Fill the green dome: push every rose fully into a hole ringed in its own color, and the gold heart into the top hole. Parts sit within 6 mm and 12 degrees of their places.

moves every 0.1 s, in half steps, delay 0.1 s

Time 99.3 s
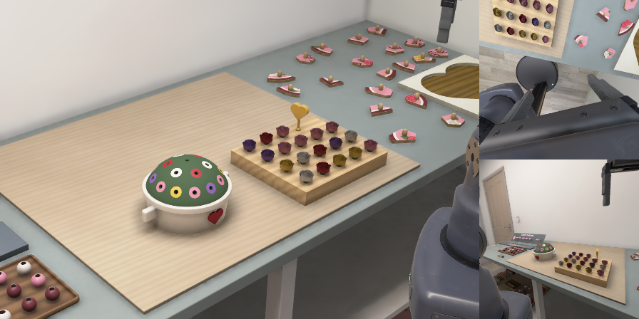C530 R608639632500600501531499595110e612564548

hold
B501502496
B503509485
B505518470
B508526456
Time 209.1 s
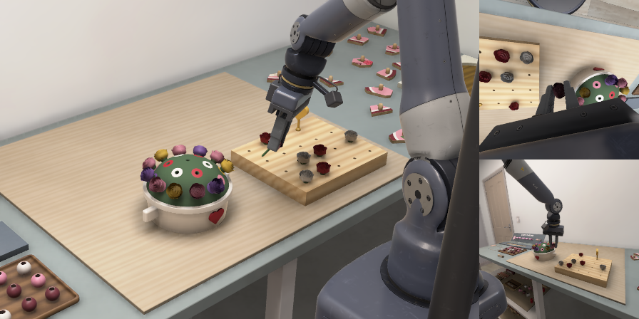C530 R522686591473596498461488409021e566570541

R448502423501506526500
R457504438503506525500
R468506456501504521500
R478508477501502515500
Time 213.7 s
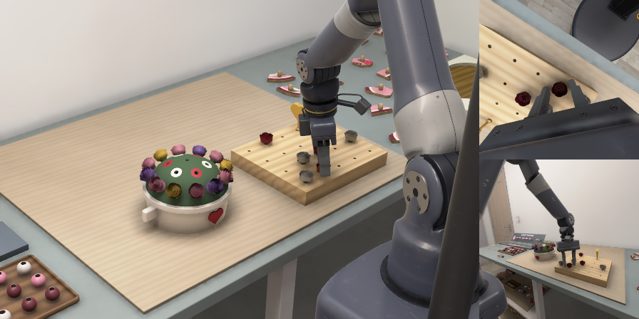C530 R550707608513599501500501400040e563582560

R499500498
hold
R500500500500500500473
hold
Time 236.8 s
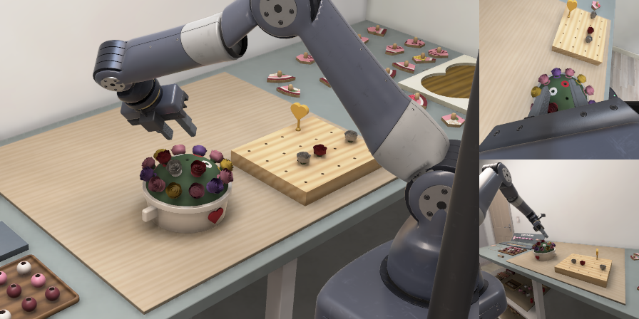C530 R481679590542578546590469470040e522591533

R595508546498508514500
R595512546498510514500
R593514547498510514500
R593516547498508514500
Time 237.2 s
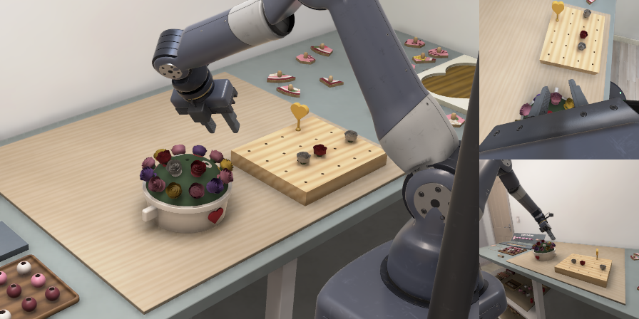C530 R498680599537583542591477465040e536582537

R593518547498508514500
R592522545498510514500
R589526544498510514500
R589534544499510516500
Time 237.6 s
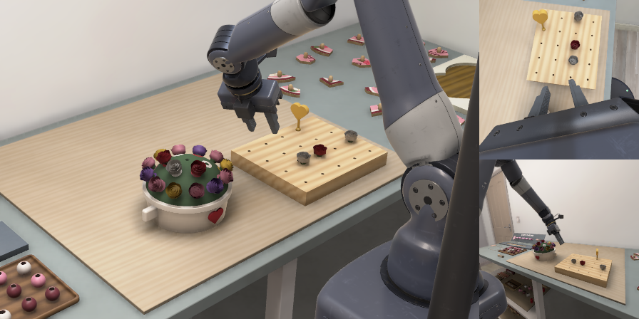C530 R521685610530588538590488458040e547577542

R585540539499508516500
R574552535498508514500
R558560528498508514500
R535562517498506510500
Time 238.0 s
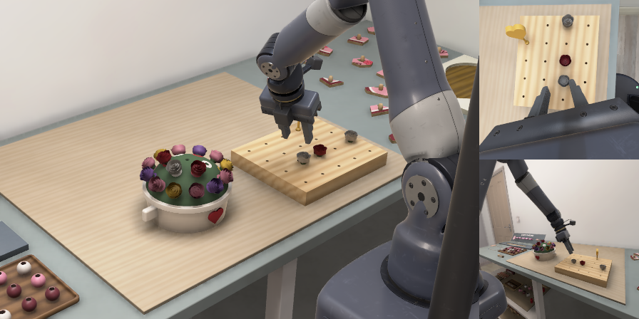C530 R538696618522591535588498452040e555578549

R516554506500504504500
R504540500501502502500
R501526497
R499512498
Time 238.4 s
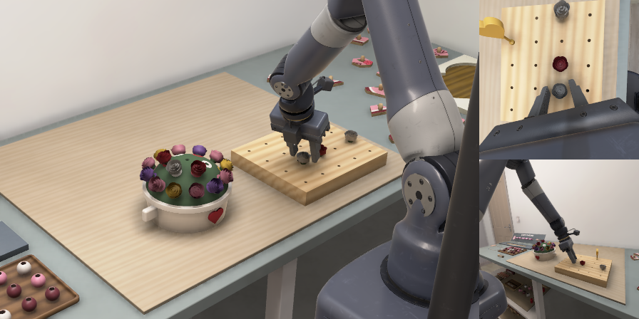C530 R541706620519592534587501450040e555582557

hold
hold
R502498499
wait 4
R499500498
hold
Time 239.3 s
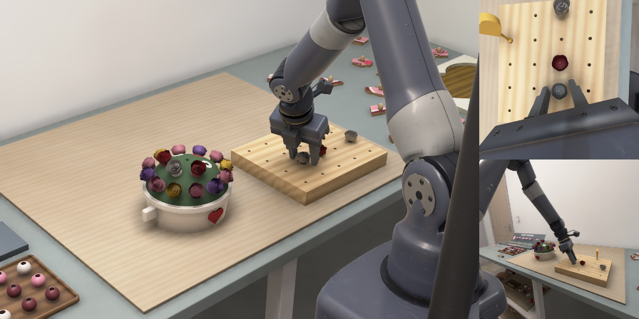C530 R541707620519592534587501450040e555583558

hold
R502498499
R502498499500500500474
hold
hold
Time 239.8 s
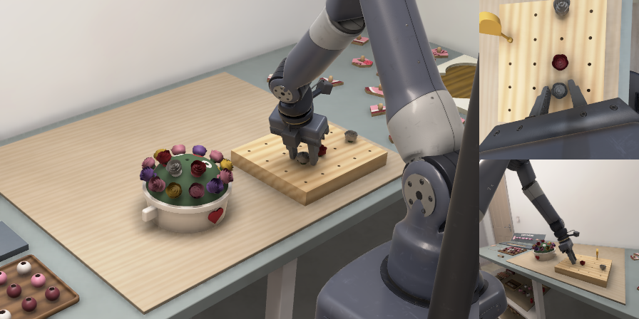C530 R541707619519592534587501450033e554583558

hold
hold
hold
R502492499
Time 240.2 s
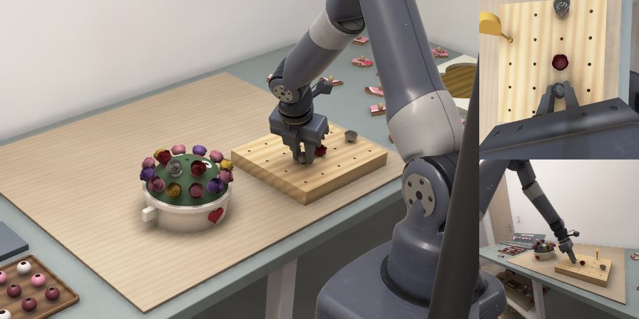C530 R541707619519592534587501450020e554583558

R502478499500500500492
R500456500
R497438499497500499500
R484426494494500496500
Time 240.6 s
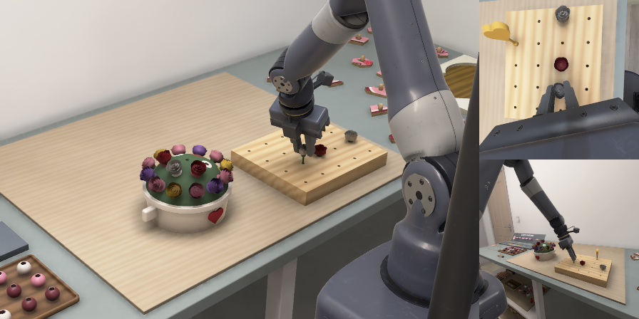C530 R541701620519592534587500450020e556581555

R461426488490500494504
R437432479488500493500
R419446470485500492500
R409458468485500492500
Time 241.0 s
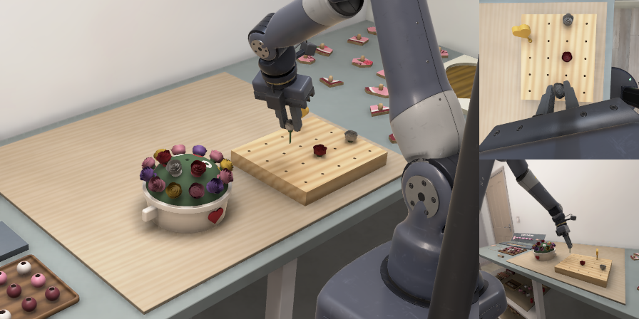C530 R530686616523593527586493450020e556577548

R404468466487498491500
R403476464488498493500
R402480462486500493500
R403484464486500493500
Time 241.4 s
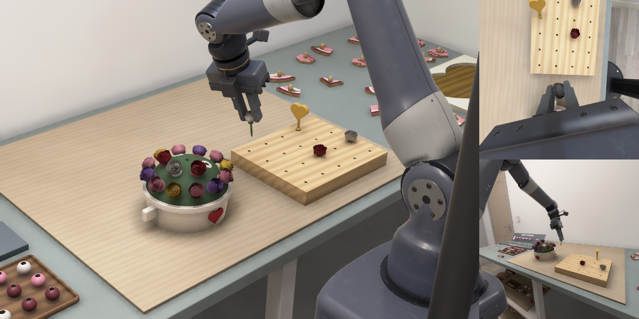C530 R512680610529594519586483452020e546580547

R402486462488500493500
R405490463488500493500
R407492462486500493500
R419498465486500493500
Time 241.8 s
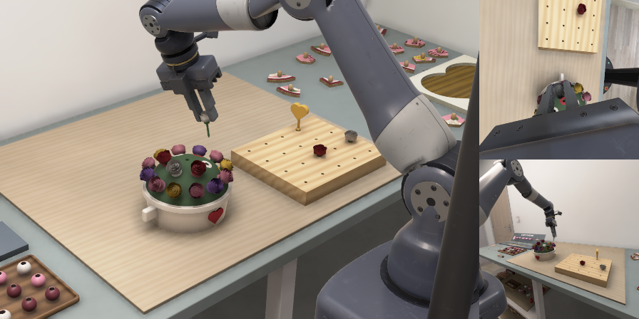C530 R487677601535593508585472455020e532590548

R433502472488498493500
R455506479488498493500
R478508486491500495500
R495506494
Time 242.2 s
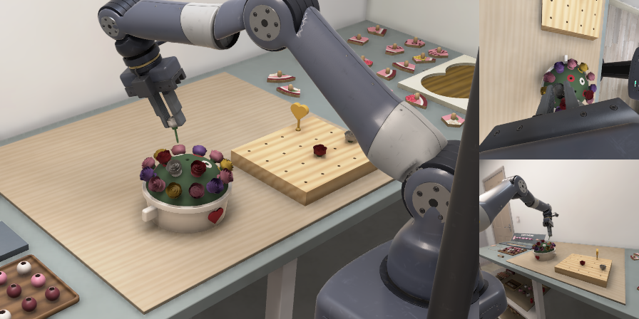C530 R474678596540592500583464458020e521604550

R501502497
hold
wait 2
R507510497499500498500
R510522493
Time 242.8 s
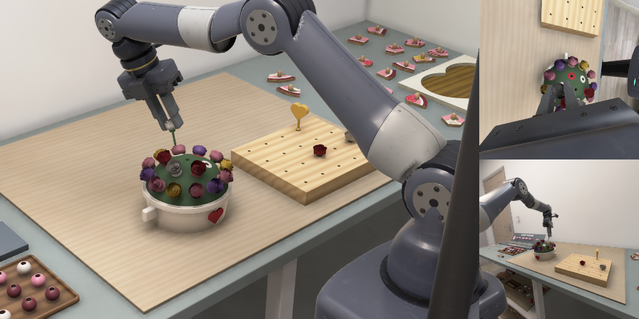C530 R474679595540592499583463458020e519605550

R511524490
R508518489
R506518490
R506520490
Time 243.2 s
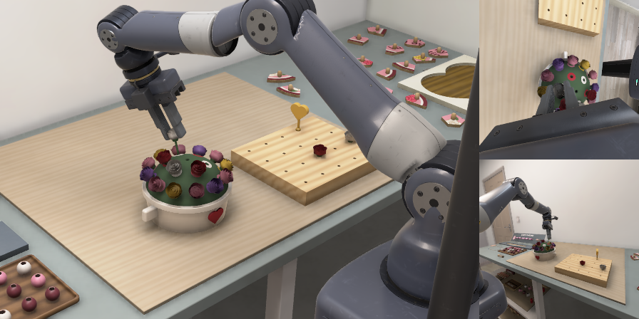C530 R475683593541591498583462458020e520605550

R510526489
R509530487
R508524489
R507516492
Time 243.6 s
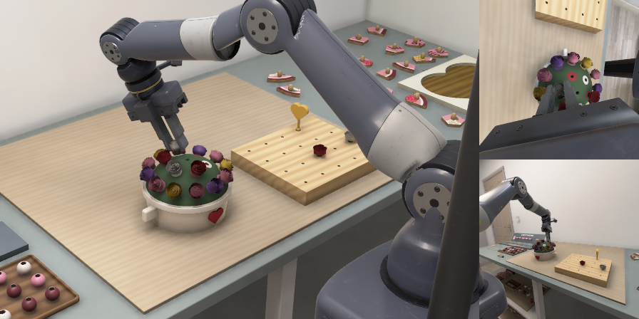C530 R476689591541591498583462459020e519605549

R506514493498500501500
hold
R506514495
hold
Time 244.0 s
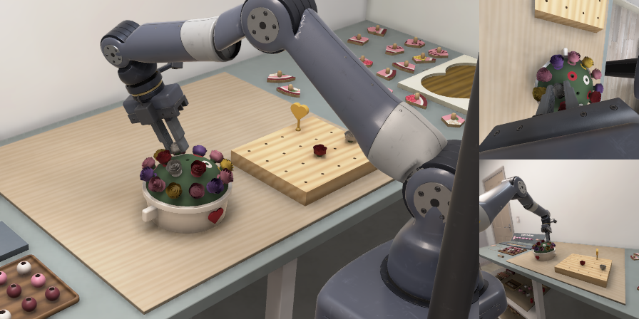C530 R476689591541591499583463459020e519604549

R506512495498500501511
R505506497
R502500499500500500500
hold
R501496502500500500500
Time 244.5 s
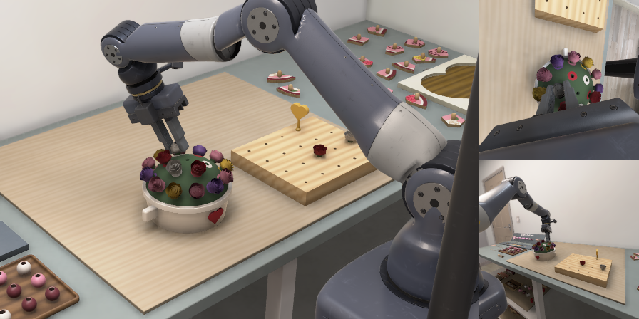C530 R476689591541591499583463459020e520604549

R500486504
R498474510
R497464517501504502500
R504460522504508505509
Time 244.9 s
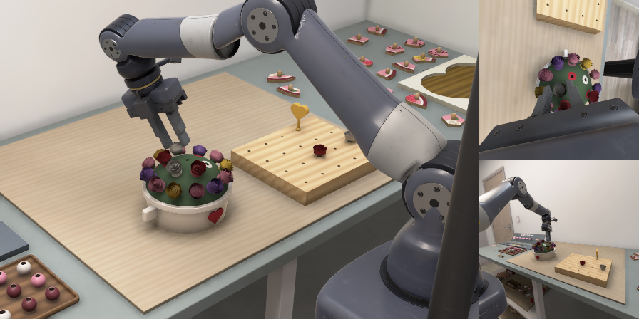C530 R476686592541591499583463458031e520604549

R531470532506512508500
R560482538506516508500
R581494544507518510500
R589504544509518509500
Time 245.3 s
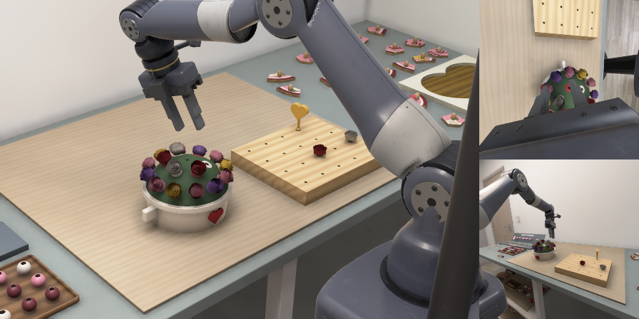C530 R484680600536593499580469449040e526599551

R597510545509518509500
R595516541507518510500
R595518541507518510500
R594520539509518509500
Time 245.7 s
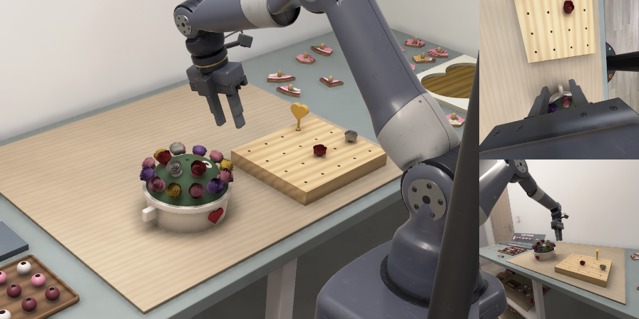C530 R502683608529596500575477438040e539589554

R596522539509518509500
R596522539507518510500
R593524538507516510500
R593528538509516509500
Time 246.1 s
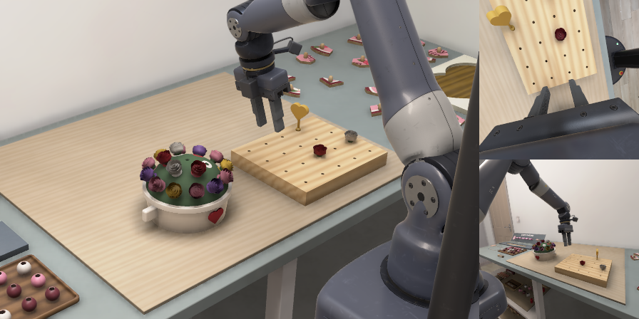C530 R525688618521598502566487426040e550585556

R592532536508518507500
R587534534508518507500
R574538529509518509500
R559542523507516510500
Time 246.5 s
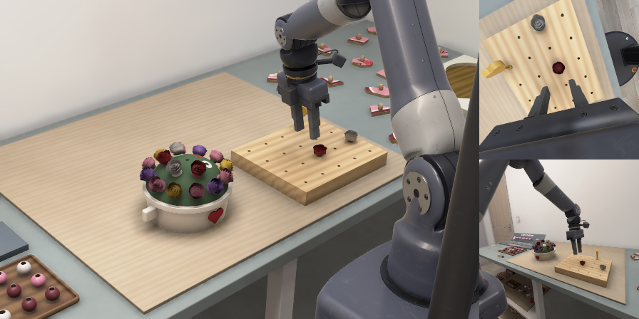C530 R544696625516599505556495417040e560584561

R535544512505512506500
R513544505504506503500
R504536500
R502526499
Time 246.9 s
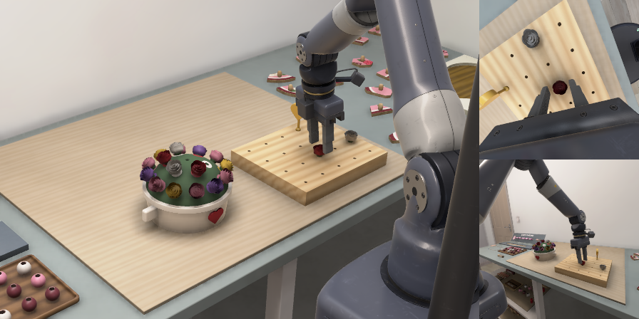C530 R550704628512599507550500414040e564587566

R499512498
R499502498
hold
hold
R502498499500500500473
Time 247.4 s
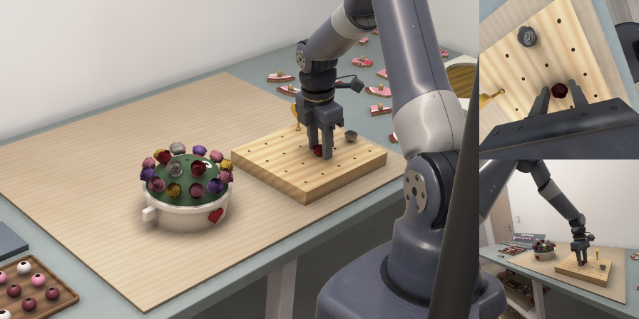C530 R550708628512599508550501414040e563588567

hold
hold
hold
hold
